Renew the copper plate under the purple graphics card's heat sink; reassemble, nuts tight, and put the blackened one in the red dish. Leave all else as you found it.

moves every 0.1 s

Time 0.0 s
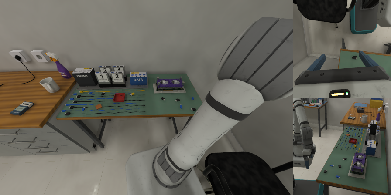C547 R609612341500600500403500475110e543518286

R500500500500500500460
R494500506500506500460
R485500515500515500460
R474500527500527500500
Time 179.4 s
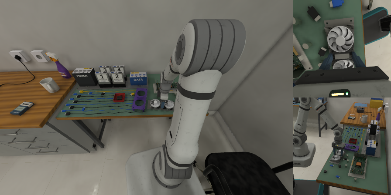C547 R526642369500600501490501400062e527520301

hold
hold
R500500500500500500460
R500500500500500500460
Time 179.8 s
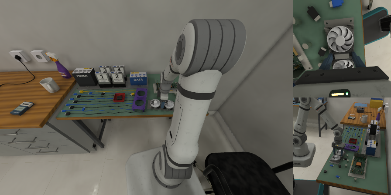C547 R526642369500600501490501400058e527520301

R500500500500500500460
R500500500500500500460
R500500500500500500490
R500500500500500500490
R500493500500500500490
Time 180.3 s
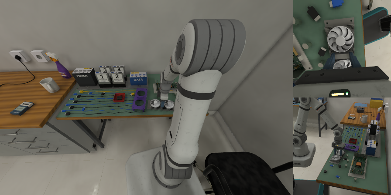C547 R526642369500600501490501400045e527520301

R500482500
R502468506500499500500
R506457515500497500500
R512458527500496500500
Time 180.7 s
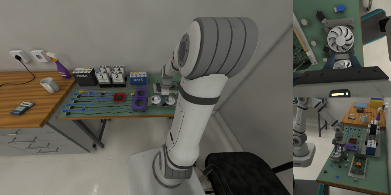C547 R527631372500600501492501400045e527518296

R516466538500496500500
R519478546500497500500
R520486550500497500500
R521491550501497500500
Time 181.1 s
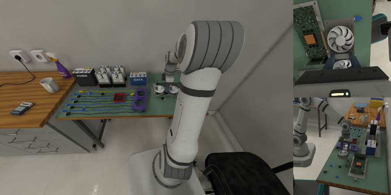C547 R535621389500600500497500400045e529521306

R521495551501497500500
R521498551501497499500
R521500551500497499500
R519500546500498500500
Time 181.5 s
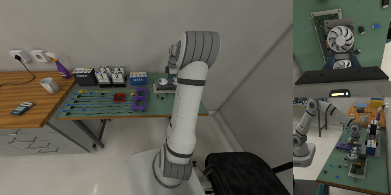C547 R543620410500600500502500400045e533530323

R515502537501498500500
R509502523
R504500509
hold
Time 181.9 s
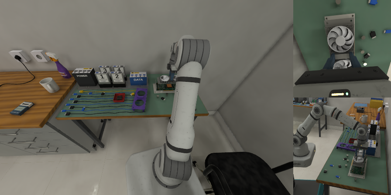C547 R547621421500600501504501400045e535536332

hold
hold
R500499500
R500499500
R500501500
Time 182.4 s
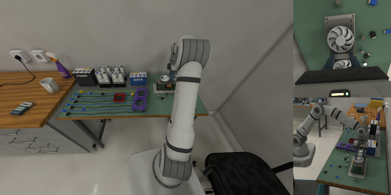C547 R547621421500600501504501400045e535536332

R500502500
R500504500
R500506500
R500510500
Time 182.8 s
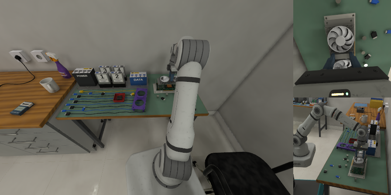C547 R548623421500600501504501400045e535536333

R500514500500501500500
R499519500
R500524500
R501523500
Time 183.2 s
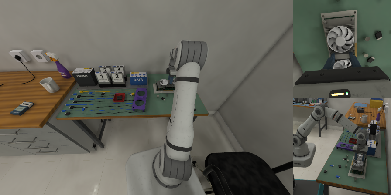C547 R547632421500600500503500400045e536538335

R500512500
R500505500
hold
hold
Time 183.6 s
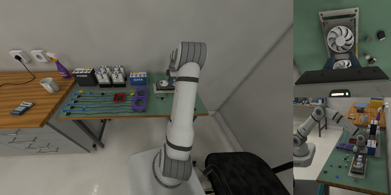C547 R547634421499600501503501400045e536539336

hold
R500501500500500499514
hold
hold
hold
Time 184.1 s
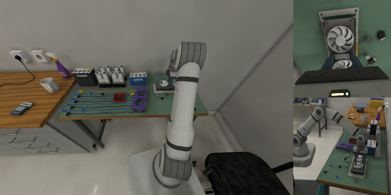C547 R547634421499600501503501400056e536539336

hold
hold
R500497500
R500486500
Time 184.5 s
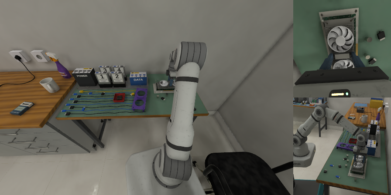C547 R547634421500600501503501400059e536539336

R499473499
R495460497500501500500
R488456492500502500500
R474465484500502500500
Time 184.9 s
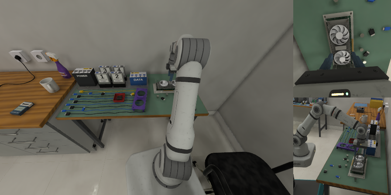C547 R544618419500600501501501400059e534535331

R460480475500502500500
R452492470500502500500
R450498469500502500500
R450500469500502500500
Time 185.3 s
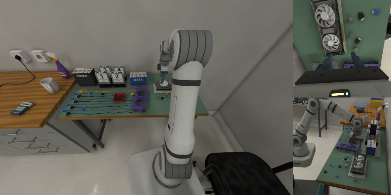C547 R525615407500600501499501400059e527527320

R449500469500502500500
R450501469499502501500
R450503469499502501500
R451508470500503501500
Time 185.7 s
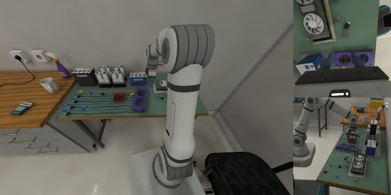C547 R504616394500600501495501400059e520523310

R452513470500503500500
R456522473
R461531477499502501500
R474535485499502501500
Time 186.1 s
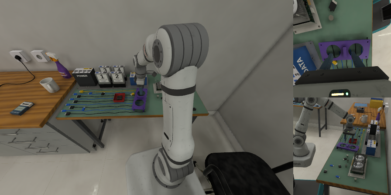C547 R487626383500600501492501400059e515522306

R487531492500502501500
R496519497
R499507499
hold
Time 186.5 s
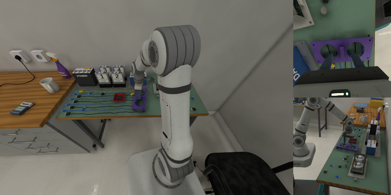C547 R485633382499600501491501400059e513523309

hold
hold
R501506500500500500472
R501513500
R500515500
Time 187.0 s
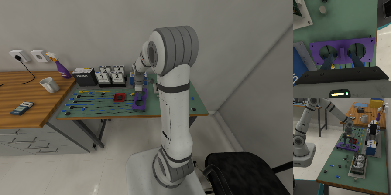C547 R485636382499600501491501400052e512524310

R500512499
R500507499
hold
hold
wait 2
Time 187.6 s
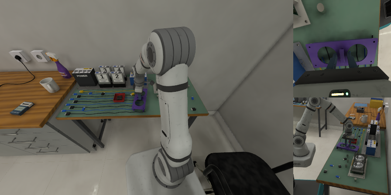C547 R485639382499600501491501400031e512525312

hold
R500500500500500500468
hold
hold
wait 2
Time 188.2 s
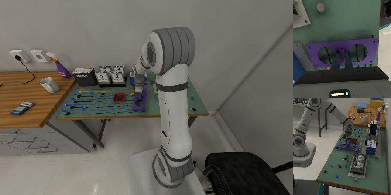C547 R485639382499600501491501400013e512525312

hold
R500493500
R500482500
R503469502500502500500
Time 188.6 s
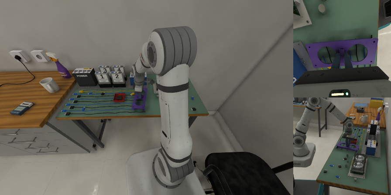C547 R485636382499600501491501400013e512524310

R508458504500506500500
R518455510500512500500
R528461517500518500500
R537474523500524500500
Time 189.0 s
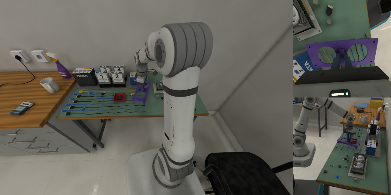C546 R491619386499600501475501403013e517521305

R543486527500528500500
R546493527500530499500
R546498528500530499500
R545500528500530500500
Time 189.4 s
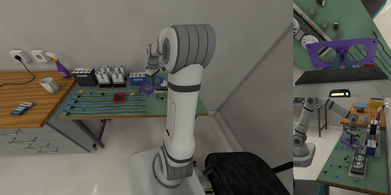C547 R510615398500600501438501421013e521523311

R546501528500530500500
R547500528500530500500
R546500528500530500500
R546501528500530500500
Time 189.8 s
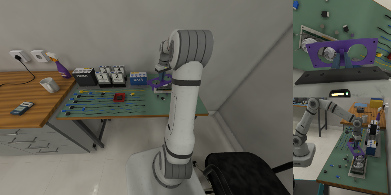C547 R529615409499600501411499455013e528528321

R546502528500530499500
R541504525500526499500
R532505519500521500500
R520504512501513500500
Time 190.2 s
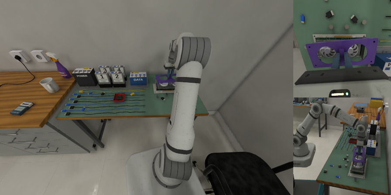C547 R545617420499600500400499491013e534534330

R509501505501506500500
hold
hold
R500500500
R500501500
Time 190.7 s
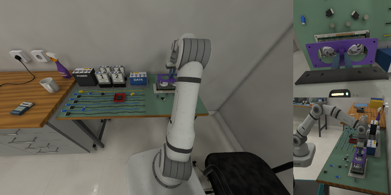C547 R547617421499600501400500496013e535535331

R500502500
R500504500
R500506500
R500508500
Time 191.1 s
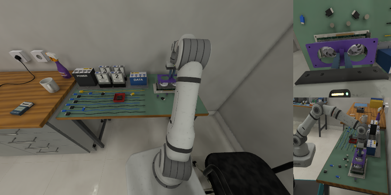C547 R548619421499600501400500496013e535536332

R500510500
R500515500
R500521500
R500522500
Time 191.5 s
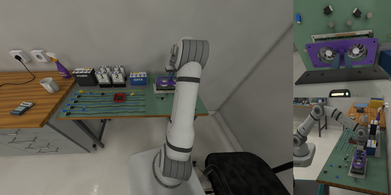C547 R548625421499600501400500496013e536537334

R500517500
R500510500
hold
hold
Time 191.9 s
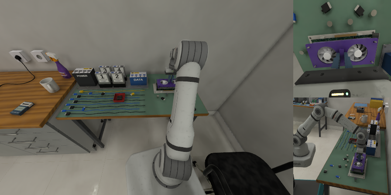C547 R548630421500600501400500496013e536538335

R500500500500500500500
hold
hold
R500501500500500500519
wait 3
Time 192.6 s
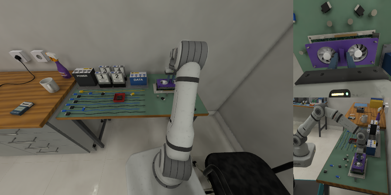C547 R547630421500600501400500496030e536538335

R500499499
hold
R500493499500495500500
R501483499500487500500
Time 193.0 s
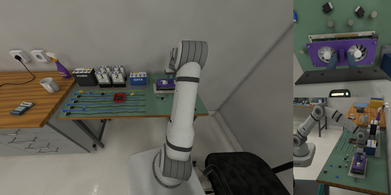C547 R547629421500600501400500491032e536538334

R505478489500475500500
R511482471500464500500
R516492457500457500500
R518503452500454500500
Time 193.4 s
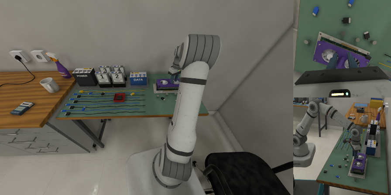C547 R552623409500600501418500443032e536531325

R516517458500452499500
R513530467500450499500
R508536479499455499500
R504533490499467500500
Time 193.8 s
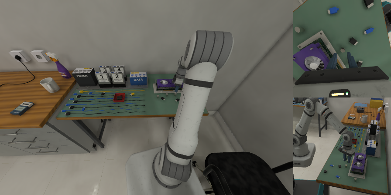C547 R557635397500600501469501405032e538528319

R501522497500480500500
R500509499
R500502500
hold
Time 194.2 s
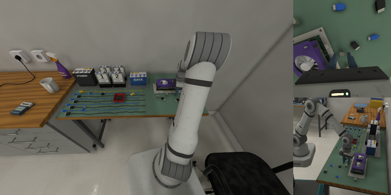C547 R557639396500600501481501402032e539529321

hold
R500506500
R500513500
R500516500
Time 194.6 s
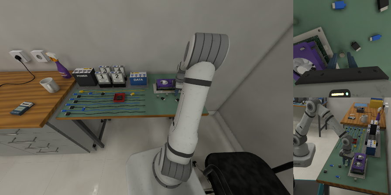C547 R557643396500600501480501402032e539530322

R500512500
R500507500
hold
R500500500
